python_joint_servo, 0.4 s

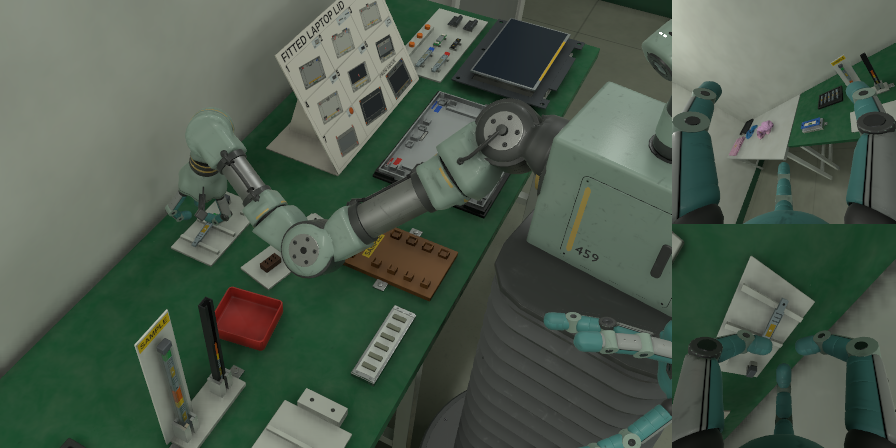R joints 44 31 81 84 6 -124 21, 238 -751 814, 6 -25 -97, 22 -94 26, 29, tips 0 -23 133, 19 11 133, -20 11 132. L joints 80 49 -43 144 -139 66 -74, 430 53 1255, 61 -79 -11, -78 -56 -28, 142, tips 0 82 147, 71 -41 147, -71 -41 147. Torso joints 339. Base. Camera 894 127 1881, -54 -44 -72, -63 78 0
right.servo_j([0.767, 0.536, 1.414, 1.467, 0.111, -2.172, 0.370])
right.gripper.move(0.029)
right.move_thumb(0.000, -0.023, 0.133)
right.move_index(0.019, 0.011, 0.133)
right.move_middle(-0.020, 0.011, 0.132)
left.servo_j([1.388, 0.862, -0.751, 2.507, -2.425, 1.150, -1.284])
left.gripper.move(0.142)
left.move_thumb(0.000, 0.082, 0.147)
left.move_index(0.071, -0.041, 0.147)
left.move_middle(-0.071, -0.041, 0.147)
torso.move(0.339)
base.move(0.000, 0.000, 0.000)

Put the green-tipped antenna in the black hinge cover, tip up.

right.servo_j([0.726, 0.523, 1.436, 1.428, 0.106, -2.112, 0.387])
right.move_thumb(0.000, -0.022, 0.132)
left.servo_j([1.388, 0.861, -0.752, 2.507, -2.426, 1.150, -1.284])
